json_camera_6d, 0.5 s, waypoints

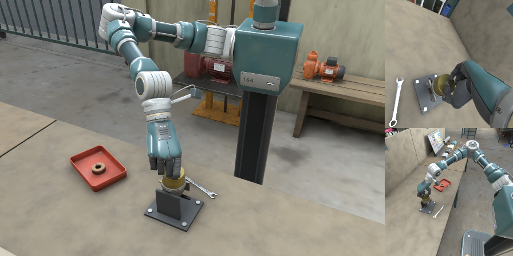R -51 113 815, 0 83 56, 27 54 -80, 7, tips 17 31 106, 18 63 108, 6 43 73, -10 40 65, -22 39 59. Camera 686, 1 -83 -56
{"arm": {"position": [-0.051, 0.113, 0.815], "rotation": [0.963, -0.148, 0.225, 0.269, 0.542, -0.796], "gripper": 0.007, "thumb": [0.017, 0.031, 0.106], "index": [0.018, 0.063, 0.108], "middle": [0.006, 0.043, 0.073], "ring": [-0.010, 0.040, 0.065], "little": [-0.022, 0.039, 0.059]}}

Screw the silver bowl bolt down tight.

{"arm": {"position": [-0.051, 0.113, 0.814], "rotation": [0.964, -0.147, 0.223, 0.267, 0.543, -0.796], "gripper": 0.002, "thumb": [0.017, 0.032, 0.107], "index": [0.018, 0.058, 0.108], "middle": [0.006, 0.043, 0.074], "ring": [-0.010, 0.040, 0.066], "little": [-0.021, 0.039, 0.060]}}
